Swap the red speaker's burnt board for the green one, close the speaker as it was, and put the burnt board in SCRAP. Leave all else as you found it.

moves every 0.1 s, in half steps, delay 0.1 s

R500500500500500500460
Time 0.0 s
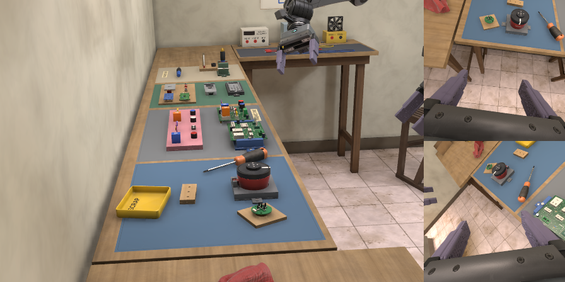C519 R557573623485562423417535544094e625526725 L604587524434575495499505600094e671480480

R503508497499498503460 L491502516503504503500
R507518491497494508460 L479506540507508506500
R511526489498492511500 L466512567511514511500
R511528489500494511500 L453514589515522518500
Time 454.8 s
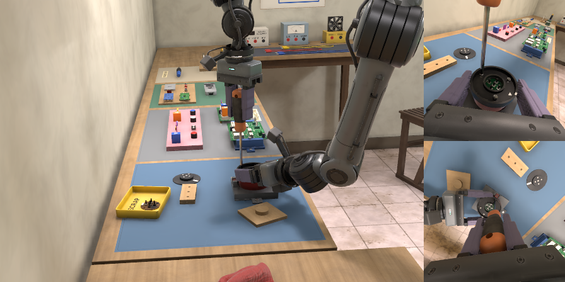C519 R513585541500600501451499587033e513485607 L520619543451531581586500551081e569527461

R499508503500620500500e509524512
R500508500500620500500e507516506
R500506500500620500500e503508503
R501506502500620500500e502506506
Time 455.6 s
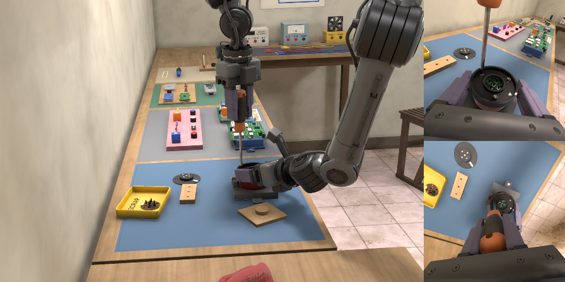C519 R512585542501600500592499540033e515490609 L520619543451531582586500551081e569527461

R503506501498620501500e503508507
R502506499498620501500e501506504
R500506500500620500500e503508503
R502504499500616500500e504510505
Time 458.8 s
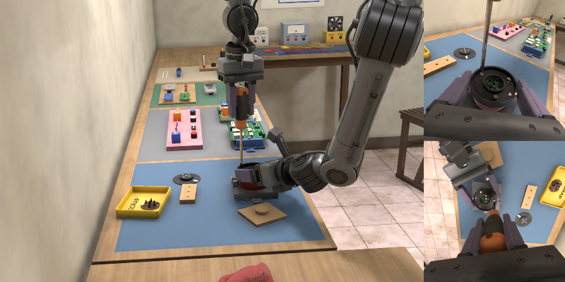C519 R513583542499600501409499458033e510464597 L520619543451531582586500551081e569527461

R499500498500462500500
R500500500500462500500e500494496
R500500500500462500500e500504504
R500500500500462500500
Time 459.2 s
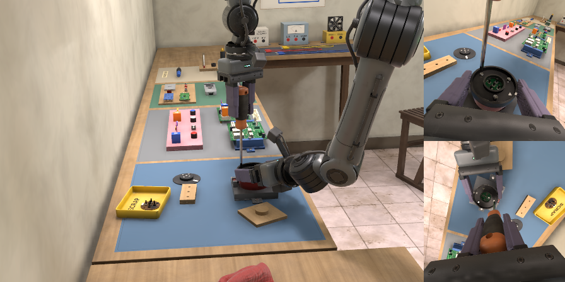C519 R513583542499600500425499434033e510464596 L520619543451531582586500551081e569527461

R500500500500474500500
Re500502504
hold
hold
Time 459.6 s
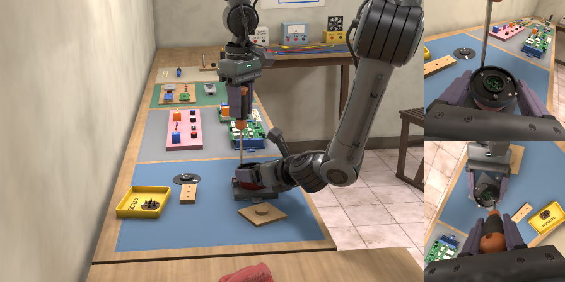C519 R513583542499600500433499426033e510464597 L520619543451531582586500551081e569527461

hold
hold
R500508500
R500516500500508500500e502530510
R502512499500548500500e502544521
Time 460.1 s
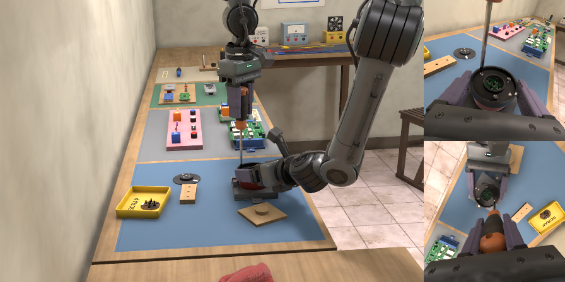C519 R513585542499600500431500427033e510466597 L520619543451531582586500551081e569527461

R500506500500594500500e503548529
R500506500500614500500
R500506500498618501500
R500506500498620501500
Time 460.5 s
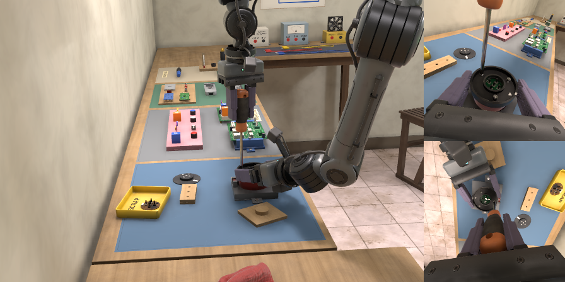C519 R513585541499600501401499485033e511476602 L520619543451531582586500551081e569527461

R498506501500620500500
R498506501500620500500e508530514
R500506500498620501500
R500506500500620500500
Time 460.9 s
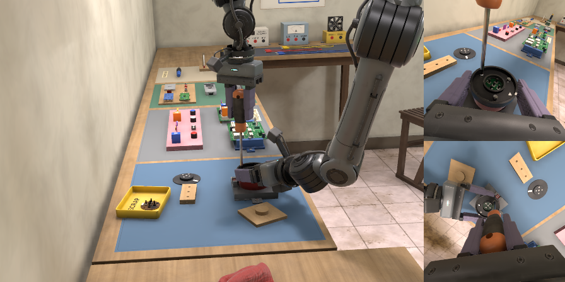C519 R513585541500600502426499568033e512483606 L520619543451531582586500551081e569527461

R500506500500620500500
R501506502500620500500e510528515
R501506502498620501500e504510509
R501506502500620500500e503508507
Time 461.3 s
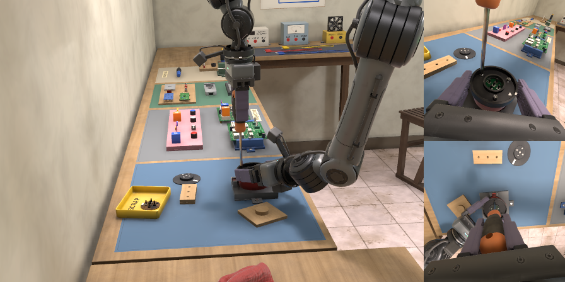C519 R513585541501600501507499600033e514488608 L520619543451531582586500551081e569527461

R501506502500620500500e501504504
R501506502500620500500
R501506502500620500500e504510505
R503506501500620500500e502508506
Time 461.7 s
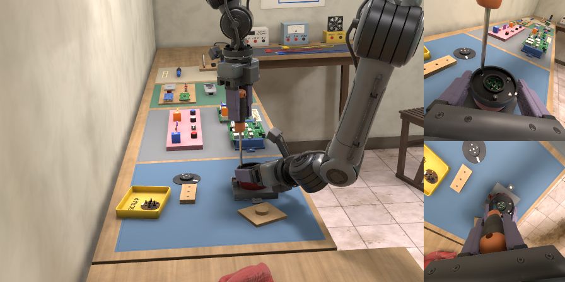C519 R512585542501600500588499547033e515490609 L520619543451531582586500551081e569527461

R503506501500620500500e502504506
R503506501500620500500
R503506501500618500500e504508505
R503506501498618501500e501506504
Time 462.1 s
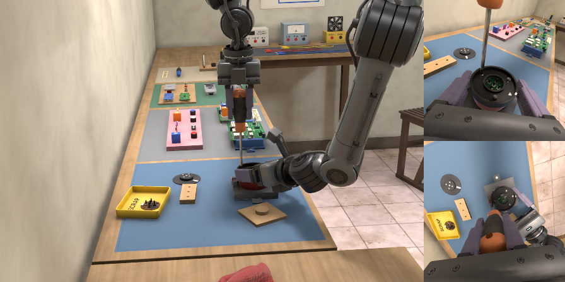C519 R513585542500600500596500471033e515491610 L520619543451531582586500551081e569527461

R502504499498612501500e504510505
R500498500500570500500
R500490500499518498500
R500488500497456499500
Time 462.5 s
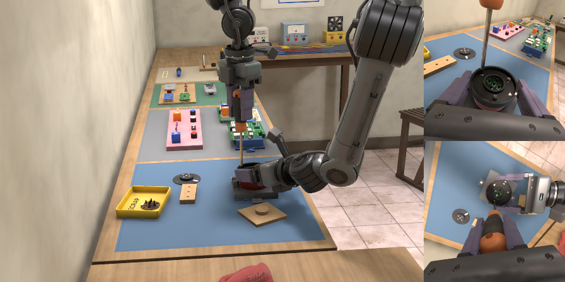C519 R513584542500600500561500421033e516492611 L520619543451531582586500551081e569527461

R500492500498406501500
R500498500500386500500e484462487
R499500498500382500500
R497498499500382500500
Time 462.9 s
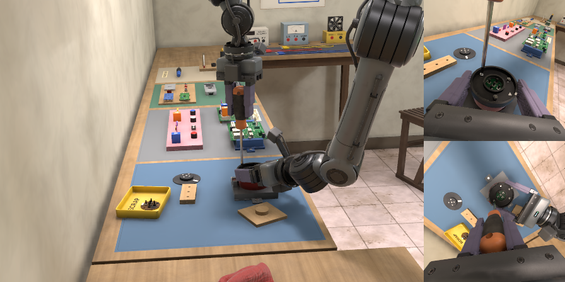C519 R513583542501600499597499477033e513485609 L520619543451531582586500551081e569527461

R500498500500382500500
R499500498500382500500e489460478
R499500498500382500500
R500498500500382500500
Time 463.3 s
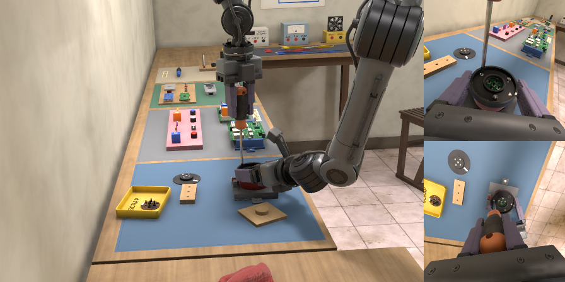C519 R513583542501600500572499570033e511477605 L520619543451531582586500551081e569527461

R500498500500382500500
R500500500499382498500e495458472
R502500499499382498500
R500500500500382500500
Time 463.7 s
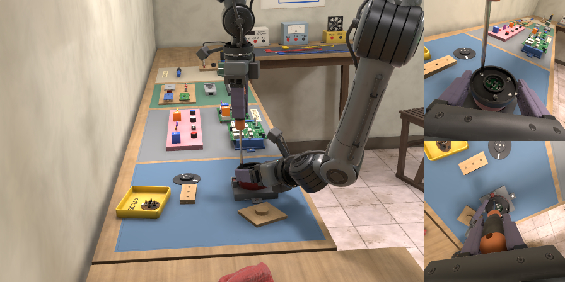C519 R513583542501600501502499600033e510468599 L520619543451531582586500551081e569527461

R500500500500384500500e500476478
R500498500500382500500e500492494
R500498500500382500500e500496500
R501500502499382498500e500496500
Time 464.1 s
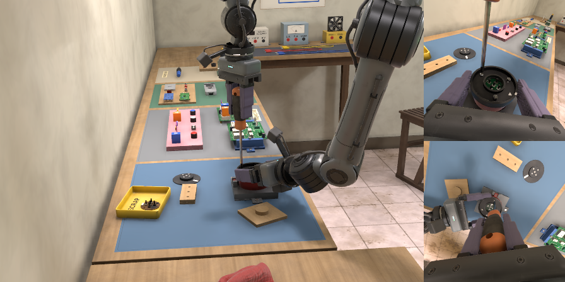C519 R513583542500600502423499564033e510465596 L520619543451531582586500551081e569527461

R500500500499382498500e500496500
R500500500500382500500e500496500
R502500499498382501500e499490498
R502500499499382498500e499496503
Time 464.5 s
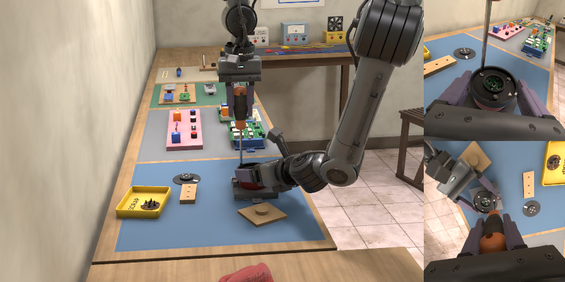C519 R513583542499600501402499480033e510464596 L520619543451531582586500551081e569527461

R499500503500390500500e499498503
R498508501500432500500e501506502
R500516500500484500500e502528510
R501512497500546500500e502544521
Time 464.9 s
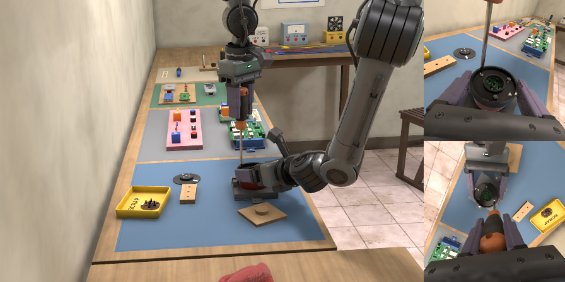C519 R513585542499600500432500426033e510466597 L520619543451531582586500551081e569527461

R500506500500594500500
R500506500500616500500
R500506500498620501500
R500506500498620501500
